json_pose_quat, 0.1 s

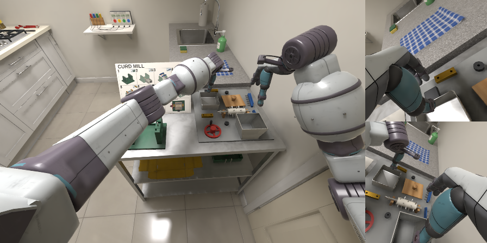R 658 -218 1165, 0 0 -100, 100 0 0, 119, tips 21 -14 152, 30 130 154, 6 130 155. L 948 -23 964, 0 0 -100, -98 -19 0, 46, tips 21 -25 153, 30 -91 155, 6 -91 154. Base. Camera 104 13 1546, 66 11 -75, 16 -99 0
{"right": {"position": [0.658, -0.218, 1.165], "rotation": [0.000, -0.707, -0.707, 0.000], "gripper": 0.119, "thumb": [0.021, -0.014, 0.152], "index": [0.030, 0.130, 0.154], "middle": [0.006, 0.130, 0.155]}, "left": {"position": [0.948, -0.023, 0.964], "rotation": [0.002, -0.772, 0.636, 0.001], "gripper": 0.046, "thumb": [0.021, -0.025, 0.153], "index": [0.030, -0.091, 0.155], "middle": [0.006, -0.091, 0.154]}, "base": [0.000, 0.000, 0.000]}

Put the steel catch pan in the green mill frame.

{"left": {"position": [0.944, -0.027, 0.950], "rotation": [-0.001, -0.772, 0.636, -0.002], "thumb": [0.022, -0.024, 0.153]}}
